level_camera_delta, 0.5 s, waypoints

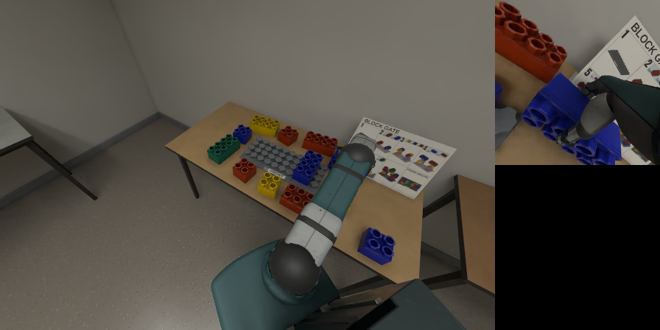R 571 769 704, 0 100 0, 62 -1 78, 76, tips 15 -3 124, 21 96 125, 4 81 126. Base. Camera 856, 0 75 66, 100 0 0

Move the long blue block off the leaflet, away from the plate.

R500500500500500500477t501529499i499482500m500491498
